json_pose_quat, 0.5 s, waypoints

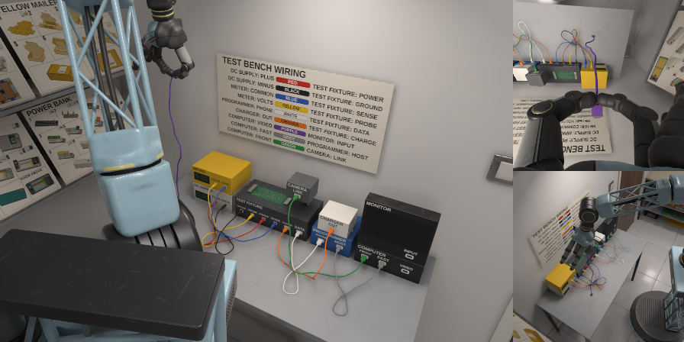R 727 183 598, 19 -1 -98, 37 93 6, 0, tips 0 -14 158, 30 126 155, 0 7 160, -30 126 155. Base. Camera -403 -237 975, 85 12 -52, 15 -99 2
{"arm": {"position": [0.727, 0.183, 0.598], "rotation": [0.094, 0.189, 0.977, 0.013], "gripper": 0.000, "thumb": [0.000, -0.014, 0.158], "index": [0.030, 0.126, 0.155], "middle": [0.000, 0.007, 0.160], "ring": [-0.030, 0.126, 0.155]}, "base": [0.000, 0.000, 0.000]}

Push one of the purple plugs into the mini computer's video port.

{"arm": {"position": [0.627, 0.038, 0.614], "rotation": [0.092, 0.380, 0.921, -0.005], "thumb": [0.000, -0.012, 0.156], "index": [0.030, 0.126, 0.156], "middle": [0.000, 0.002, 0.157]}}
